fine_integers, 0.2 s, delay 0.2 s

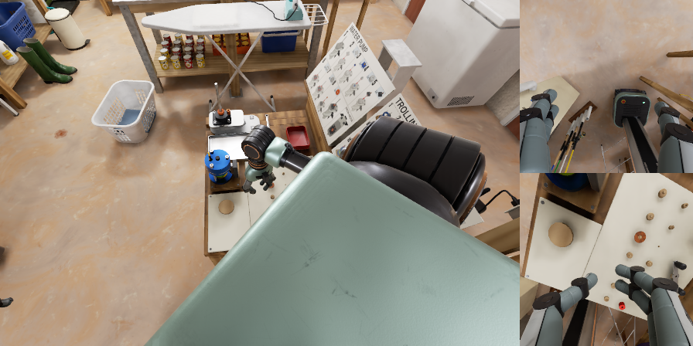R 361 -361 963, 0 0 -100, -29 -96 0, 23, tips 0 -21 145, 12 20 146, -12 19 147. L 552 336 1086, 0 0 -100, 0 -100 0, 126, tips 0 75 145, 12 -74 147, -12 -74 147. Base. Head -50 57. Camera 99 -54 1674, 35 -42 -84, -76 -64 0
36094,-36128,96263,31056,-4623,66,2304,0,-2062,14534,1152,2006,14627,-1152,1897,14660,55154,33639,108582,31399,15,-47,12610,0,7514,14544,1152,-7408,14653,-1151,-7408,14653,0,0,0,-8708,9928

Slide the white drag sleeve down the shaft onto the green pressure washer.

25317,-38575,92464,31329,2435,7,2388,0,-2035,14553,1152,2057,14640,-1151,1946,14677,55165,33635,108592,31399,14,-31,12610,0,7516,14544,1152,-7410,14652,-1151,-7410,14652,5,9,2,-8706,9928
